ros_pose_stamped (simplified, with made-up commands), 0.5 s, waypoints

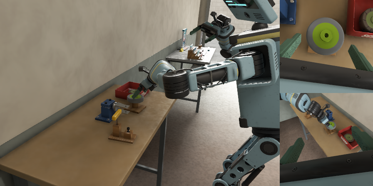R 384 -55 416, 37 83 -41, 92 -27 28, 110. L 569 281 108, 60 3 -80, 6 -100 0, 110. Base. Camera -107 1252 593, 53 -76 -38, -81 -58 3
right_pose: {position: {x: 0.3844, y: -0.0549, z: 0.4158}, orientation: {x: -0.626, y: -0.561, z: -0.495, w: 0.220}}
right_gripper: {position: 0.1100}
left_pose: {position: {x: 0.5691, y: 0.2814, z: 0.1080}, orientation: {x: -0.948, y: -0.027, z: -0.317, w: 0.008}}
left_gripper: {position: 0.1100}
base: {forward: 0.0000, left: 0.0000, turn_left: 0.000}

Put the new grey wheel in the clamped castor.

right_pose: {position: {x: 0.3844, y: -0.0548, z: 0.4158}, orientation: {x: -0.626, y: -0.561, z: -0.495, w: 0.220}}
left_pose: {position: {x: 0.5997, y: 0.2856, z: 0.0656}, orientation: {x: -0.952, y: -0.028, z: -0.304, w: 0.006}}
base: {forward: 0.0001, left: 0.0002, turn_left: 0.000}
